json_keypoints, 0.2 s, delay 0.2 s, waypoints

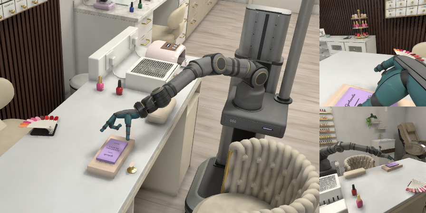R 681 -410 101, 78 -5 -62, 2 -99 10, 61, tips 13 -11 103, 13 89 104, 5 36 63. Camera 1766 65 906, -83 -24 -50, -32 95 7
{"arm": {"points": [587.6, -403.9, 176.1, 680.5, -369.9, 97.0, 681.9, -450.0, 105.4], "thumb": [12.7, -10.7, 103.1], "index": [12.7, 88.6, 103.9], "middle": [5.5, 36.3, 62.8]}}

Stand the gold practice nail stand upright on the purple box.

{"arm": {"points": [587.6, -385.4, 166.7, 680.9, -361.1, 88.7, 681.4, -423.6, 95.2], "thumb": [12.7, 4.3, 104.1], "index": [12.7, 77.6, 105.0], "middle": [5.5, 36.2, 62.6]}}
